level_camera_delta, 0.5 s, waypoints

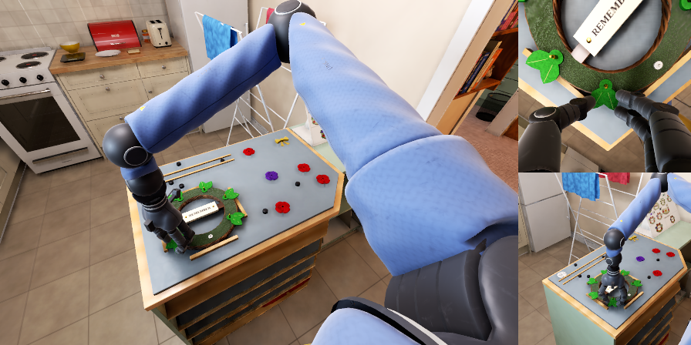R -263 622 364, -1 100 -1, 92 0 -38, 32, tips 0 -27 176, 15 28 178, -15 28 178. Base. Camera 682, 0 68 74, 100 0 0

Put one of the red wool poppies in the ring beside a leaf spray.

R526479512500513500534t500481500i500516500m500516501 B500500500
